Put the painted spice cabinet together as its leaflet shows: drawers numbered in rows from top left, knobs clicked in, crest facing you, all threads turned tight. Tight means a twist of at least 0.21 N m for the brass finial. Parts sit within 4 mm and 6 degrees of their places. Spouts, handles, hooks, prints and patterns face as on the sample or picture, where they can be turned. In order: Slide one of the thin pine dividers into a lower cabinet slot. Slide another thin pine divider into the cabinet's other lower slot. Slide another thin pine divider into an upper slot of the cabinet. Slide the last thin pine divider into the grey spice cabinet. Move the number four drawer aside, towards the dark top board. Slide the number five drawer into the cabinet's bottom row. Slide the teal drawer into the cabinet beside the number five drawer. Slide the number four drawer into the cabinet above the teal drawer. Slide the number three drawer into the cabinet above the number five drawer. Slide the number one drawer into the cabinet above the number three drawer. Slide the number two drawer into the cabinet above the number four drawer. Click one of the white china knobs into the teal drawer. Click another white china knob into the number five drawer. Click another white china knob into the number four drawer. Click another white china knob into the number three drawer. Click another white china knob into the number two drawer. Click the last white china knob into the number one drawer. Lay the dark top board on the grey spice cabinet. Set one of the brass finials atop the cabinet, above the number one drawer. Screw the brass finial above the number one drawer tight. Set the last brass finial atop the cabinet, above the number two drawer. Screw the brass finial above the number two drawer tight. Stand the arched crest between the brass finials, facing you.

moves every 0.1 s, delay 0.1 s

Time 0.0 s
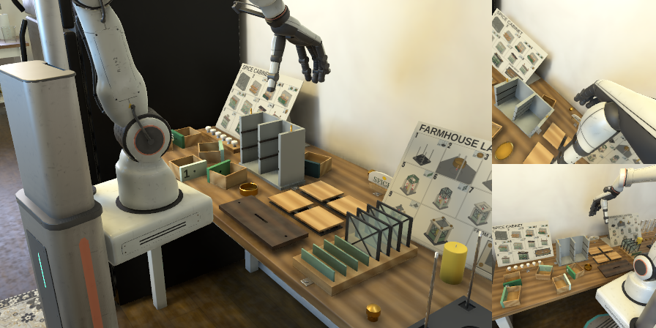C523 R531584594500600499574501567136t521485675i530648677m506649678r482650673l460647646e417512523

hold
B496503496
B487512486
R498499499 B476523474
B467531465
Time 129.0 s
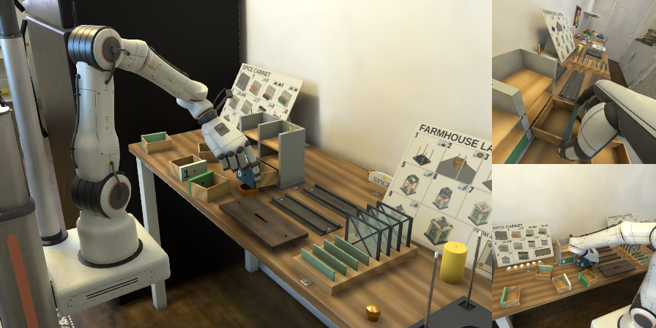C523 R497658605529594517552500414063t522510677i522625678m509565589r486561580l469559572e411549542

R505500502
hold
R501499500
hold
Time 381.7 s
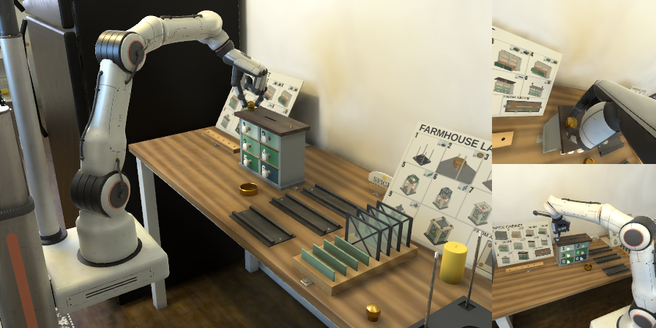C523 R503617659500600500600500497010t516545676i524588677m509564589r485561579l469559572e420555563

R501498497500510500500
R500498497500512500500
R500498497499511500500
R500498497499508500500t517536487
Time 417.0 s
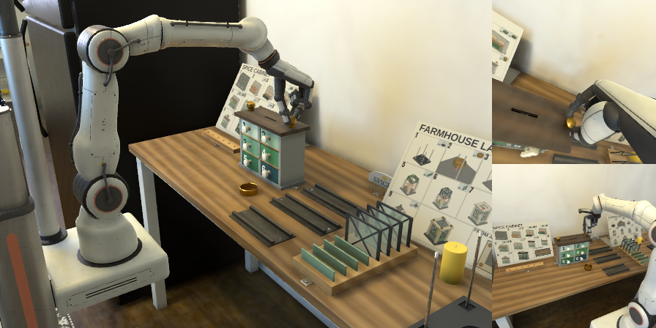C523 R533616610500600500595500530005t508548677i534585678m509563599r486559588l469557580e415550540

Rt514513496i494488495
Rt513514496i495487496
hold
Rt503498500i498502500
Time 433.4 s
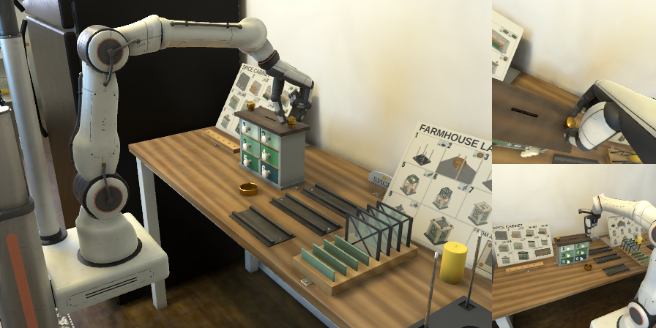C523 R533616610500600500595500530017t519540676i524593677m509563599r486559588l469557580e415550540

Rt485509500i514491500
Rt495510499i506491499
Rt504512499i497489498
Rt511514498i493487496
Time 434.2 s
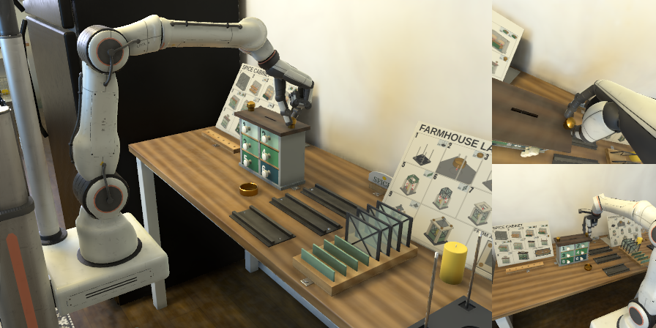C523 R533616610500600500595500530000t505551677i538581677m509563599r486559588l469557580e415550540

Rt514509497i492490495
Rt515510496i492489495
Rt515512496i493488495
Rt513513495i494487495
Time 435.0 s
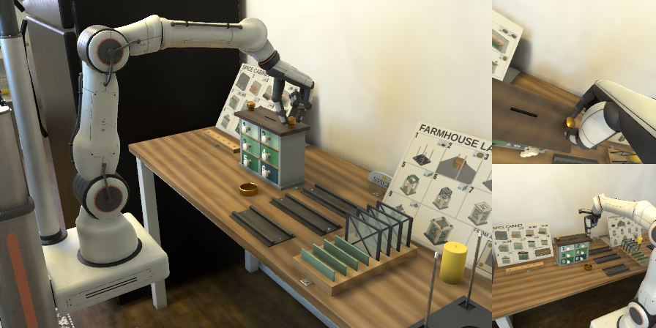C523 R533617610500600500595500530011t520543676i523588677m509563599r486559588l469557580e415550540

Rt497497500i502503500
Rt490500500i509500500
Rt484505500i515495500
Rt484509500i516491500
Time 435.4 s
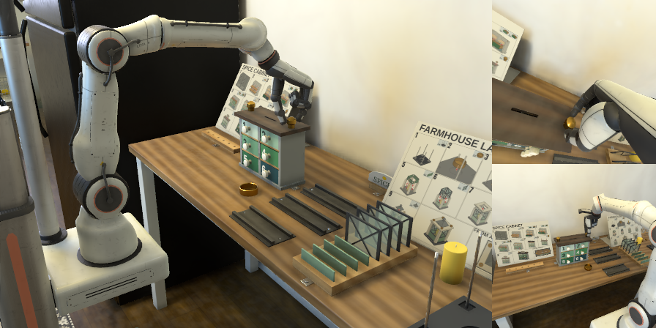C523 R533616610500600500595500530017t517539677i526592678m509563599r486559588l469557580e415550540

Rt490510499i509491499
Rt500511499i500490498
Rt509513499i494487497
Rt511513498i493487496
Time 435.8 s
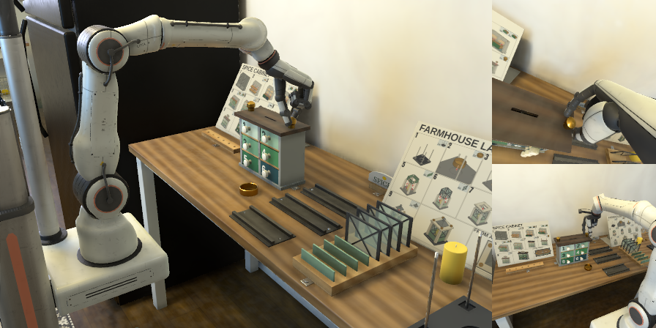C523 R533616610500600500595500530001t502550676i540582677m509563599r486559588l469557580e415550540

Rt512508499i494490497
Rt512507499i494491496
Rt514507499i494491496
R499500499t514509498i493491496
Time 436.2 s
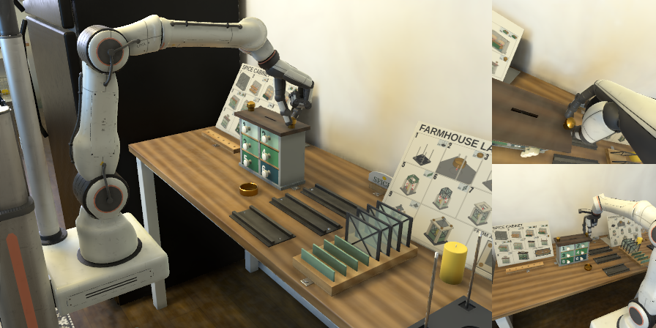C523 R533616610500600500595500530001t505550676i537582678m509563599r486559588l469557580e415550540

Rt515510496i493490495
Rt515511496i493489495
Rt514513496i493488495
Rt513514496i495487496
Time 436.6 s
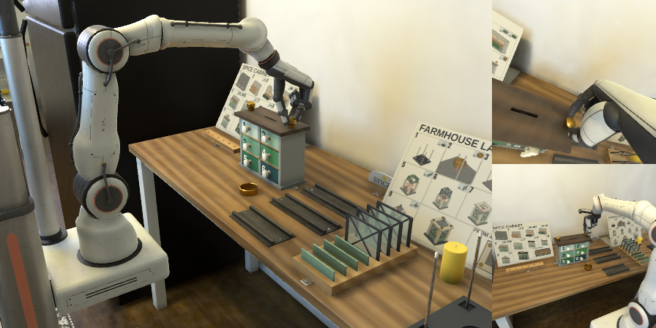C523 R533616610500600500595500530008t513545676i530587677m509563599r486559588l469557580e415550540

Ri497486496
Rt503498499i498502500
Rt501495499i499504499
Rt499496500i501504500
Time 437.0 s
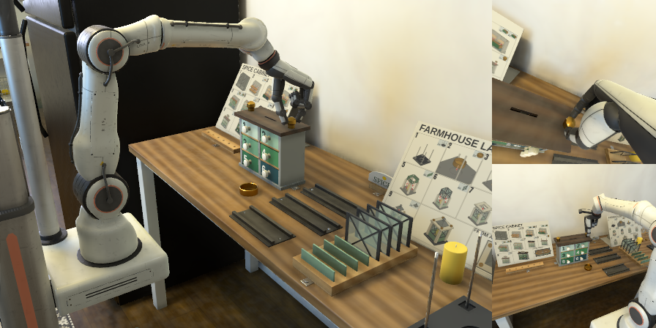C523 R533616609500600500595500530012t521543677i522589678m509563599r486559588l469557580e415550540

Rt493498500i506502500
Rt486503500i513497500
Rt482508500i516493500
Rt487510500i512491500
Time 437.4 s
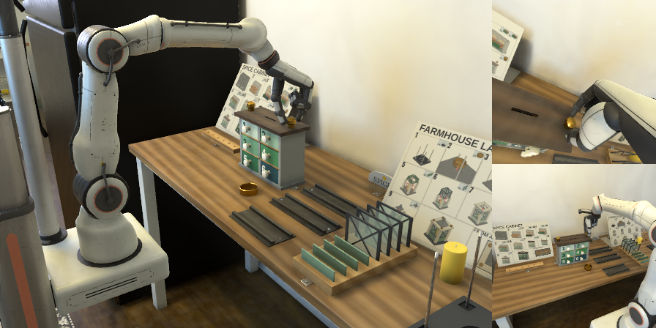C523 R533617610500600500595500530017t516539676i527592677m509563599r486559588l469557580e415550540

Rt497510500i504491499
Rt506512499i496488497
Rt511514498i493486496
Rt512508499i494490497
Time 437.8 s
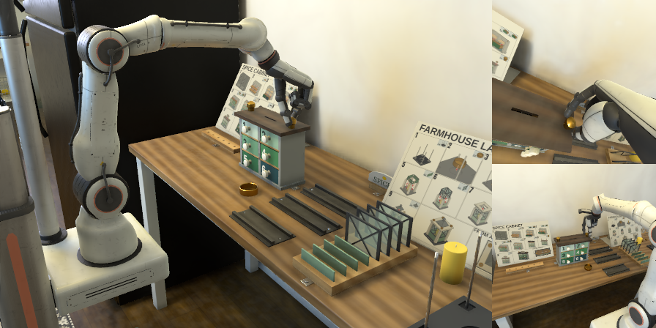C523 R533616610500600500595500530000t503551676i540581677m509563599r486559588l469557580e415550540

Rt512508499
Rt512507499i494491496
Rt513508498i493491496
R499500499t514509497i492490495
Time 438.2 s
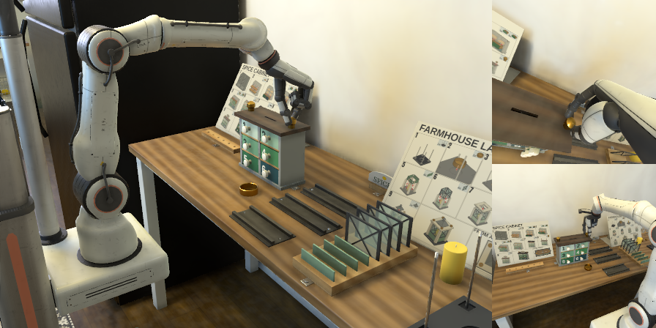C523 R533616610500600500595500530001t506550677i537582678m509563599r486559588l469557580e415550540

Rt514510496i492489495
Rt514512496i493488495
Rt513514495i495487495
Ri497487495
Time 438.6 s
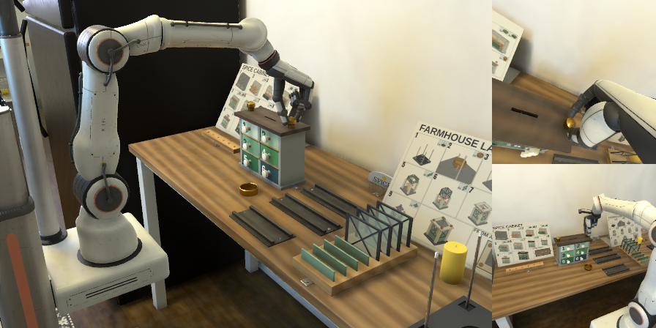C523 R533617610500600500595500530010t515544677i527587678m509563599r486559588l469557580e415550540

Rt504499500i497501500
Rt501497500i498504500
Rt501496500i500505500
Rt497497500i504503500
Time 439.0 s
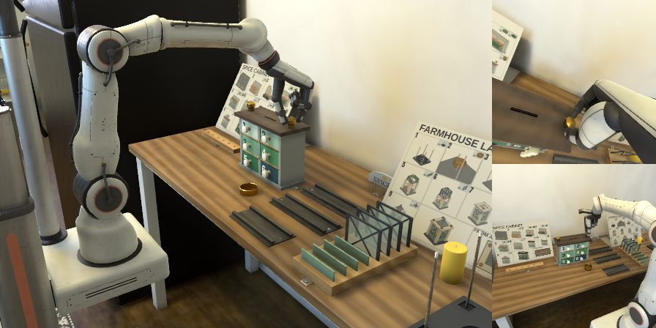C523 R533617610500600500595500530014t520542677i522590677m509563599r486559588l469557580e415550540

Rt489501500i511499500
Rt483506500i516494500
Rt484509500i515491500
Rt492510499i507491499
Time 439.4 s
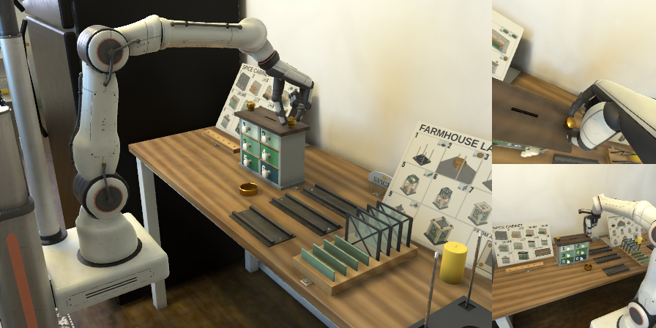C523 R533617610500600500595500530016t513540677i530592677m509563599r486559588l469557580e415550540

Rt502511499i498489498
Rt510513498i493487496
Rt511513498i493487496
Rt512508500i494490497
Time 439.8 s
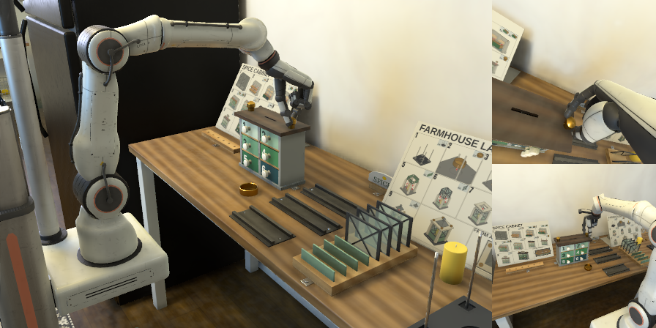C523 R533617610500600500595500530000t503552676i539581677m509563599r486559588l469557580e415550540

Rt513507499
Rt514507498i494491496
Rt515508497i493490495
Rt515510497i492490495
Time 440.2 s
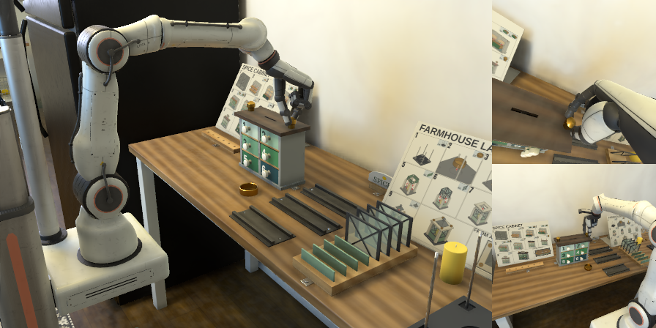C523 R533616610500600500595500530003t506549676i536583678m509563599r486559588l469557580e415550540

Rt515511496i492489495
Rt513513496i493488495
Rt511515495i495487495
Rt509515496i498486496
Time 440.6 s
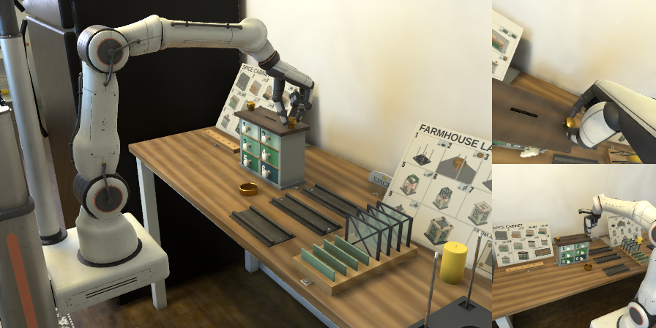C523 R533617610500600500595500530010t517544676i526588677m509563599r486559588l469557580e415550540

Rt502498500i498502500
Rt501495500i500505500
Rt498496500i502504500
Rt492499500i508501500
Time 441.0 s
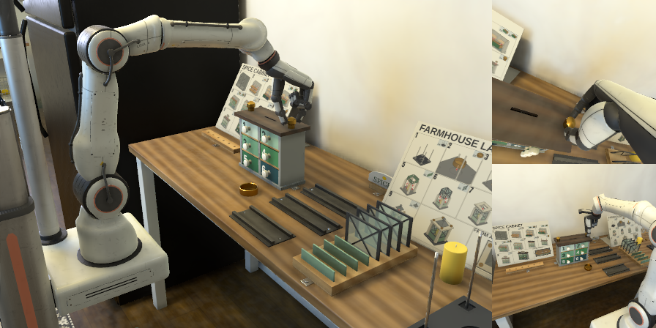C523 R533617610500600500595500530014t521541677i522591677m509563599r486559588l469557580e415550540

Rt485504500i514496500
Rt483509500i516492500
Rt488510500i511491500
Rt498511499i502490499
